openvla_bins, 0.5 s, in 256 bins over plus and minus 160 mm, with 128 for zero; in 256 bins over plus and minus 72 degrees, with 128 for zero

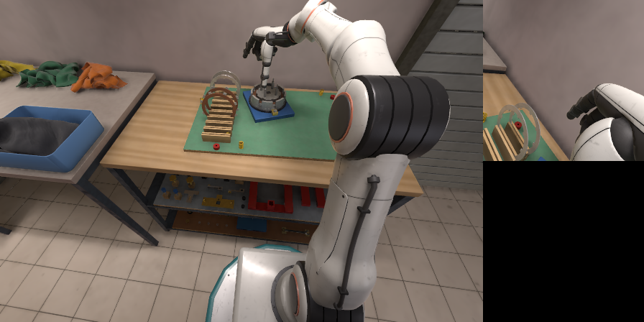R 51 -366 757, -26 44 86, -43 -85 31, 100, tips 21 -16 175, 21 148 176, 9 62 105, -14 58 93, -30 55 85. Base. Head 5 52. Camera 1313, 0 -62 -78

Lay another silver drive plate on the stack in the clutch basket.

76 127 128 157 130 69 187 128 128 128 128 128 128 128 128 128 128 128 128 128 128 128 128 128 128 128 128
